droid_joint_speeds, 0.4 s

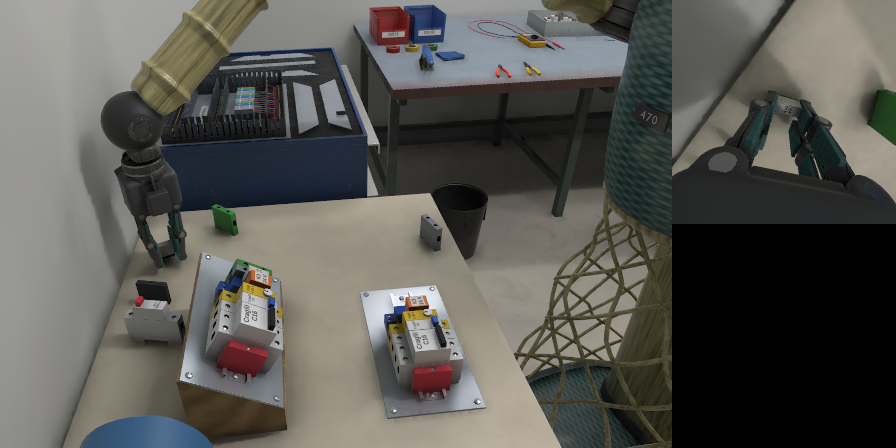R joints 113 12 21 67 -31 -53 92, 936 -211 31, -1 0 -100, -96 -27 1, 27. Torso joints 664. Base. Camera 858 577 553, -23 -80 -55, -96 29 -2

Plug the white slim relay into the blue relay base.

[0.08, 0.01, 0.00, 0.05, 0.01, -0.03, -0.03, 0.85, 0.000, 0.000, 0.000, 0.000]
